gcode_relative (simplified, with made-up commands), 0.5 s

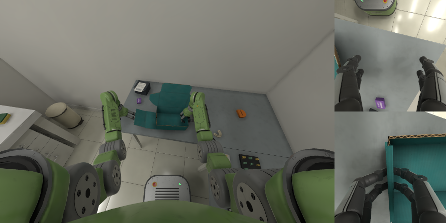R 551 -142 39, -1 16 -99, -2 99 16, 3, tips 18 -8 143, 18 10 143, -18 11 142, -18 -8 143. L 540 299 59, 1 -15 -99, -4 99 -15, 126, tips 18 74 147, 18 -74 147, -18 -73 147, -18 74 147. Base. Head 0 55. Camera 106 1 795, 57 0 -82, 0 -100 0

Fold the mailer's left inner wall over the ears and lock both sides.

T1 G91 G1 X0.1 Y5.0 Z0.1 A-8.1 B-0.3 C0.1 S0.0
T2 G91 G1 X1.9 Y-49.3 Z41.7 A-1.5 B0.1 C0.1 S126.1
T2 M100 (middle) 0.0 -1.3 0.2
